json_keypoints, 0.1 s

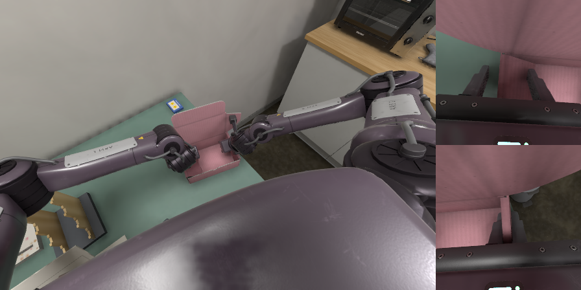R 445 -242 845, 52 -4 -85, -8 -100 0, 9. L 455 -40 881, 50 -4 -86, -7 -100 1, 61. Base. Head -26 60. Camera 112 -30 1514, 45 -22 -87, -43 -90 0
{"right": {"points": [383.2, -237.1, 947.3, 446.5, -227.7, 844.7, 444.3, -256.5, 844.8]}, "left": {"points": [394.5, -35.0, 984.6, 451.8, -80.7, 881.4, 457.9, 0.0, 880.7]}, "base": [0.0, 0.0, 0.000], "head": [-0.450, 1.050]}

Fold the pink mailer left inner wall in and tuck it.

{"right": {"points": [382.3, -237.4, 939.9, 446.0, -232.3, 837.9, 444.5, -252.3, 837.9]}, "left": {"points": [396.6, -34.1, 965.8, 458.4, -59.8, 864.1, 461.6, -18.0, 864.0]}, "base": [0.0, -0.1, 0.000]}
